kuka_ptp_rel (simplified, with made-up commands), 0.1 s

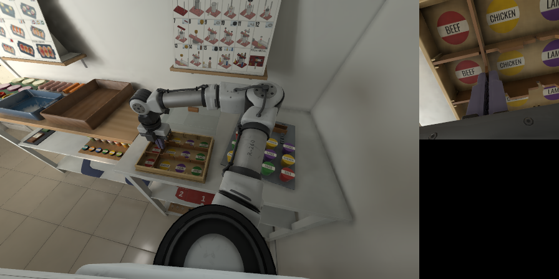R joints 25 105 -93 114 103 -82 95, 618 242 50, 0 0 -100, -13 -99 0, 3. Torso joints 606. Base. Camera 248 5 534, 65 4 -76, 6 -100 0

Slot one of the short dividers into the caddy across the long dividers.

PTP_REL {A1 -0.05, A2 -0.05, A3 -0.15, A4 0.10, A5 -0.31, A6 0.09, A7 0.12}
GRIP(17.8)
